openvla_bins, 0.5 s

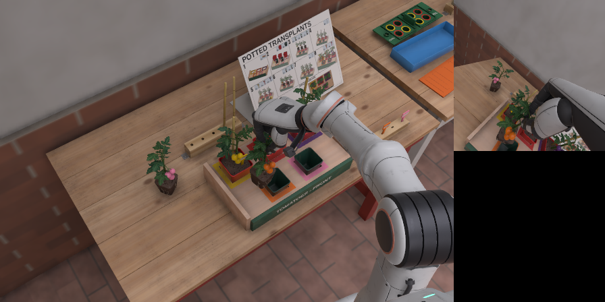R 108 -16 1266, -6 53 84, -69 -63 35, 0, tips 22 54 177, 24 76 178, 9 64 89, -14 61 79, -31 59 72. Base. Camera 2119, 0 -58 -82

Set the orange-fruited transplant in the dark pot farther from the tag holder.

164 114 148 128 146 152 0 129 128 128 128 128 128 128 128 128 128 128 128 128 128 128 128 128 128
